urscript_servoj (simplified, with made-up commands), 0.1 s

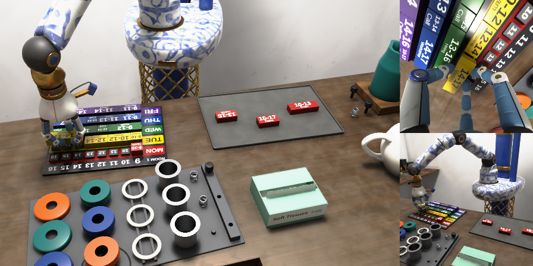R joints 5 54 -23 79 19 55 -42, 570 -182 53, -8 -2 -100, 98 19 -8, 29, tips 0 -34 146, 13 9 145, -15 9 146. Torso joints 495. Base. Camera 1272 171 706, -75 -2 -66, -4 100 1
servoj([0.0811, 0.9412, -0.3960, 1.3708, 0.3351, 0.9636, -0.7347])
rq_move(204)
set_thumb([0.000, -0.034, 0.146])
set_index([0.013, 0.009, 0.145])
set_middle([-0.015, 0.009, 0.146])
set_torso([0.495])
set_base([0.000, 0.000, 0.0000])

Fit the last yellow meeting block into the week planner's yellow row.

servoj([0.0704, 0.9364, -0.3991, 1.3945, 0.3341, 0.9307, -0.7307])
rq_move(231)
set_thumb([0.000, -0.030, 0.145])
set_index([0.012, 0.006, 0.145])
set_middle([-0.015, 0.007, 0.146])
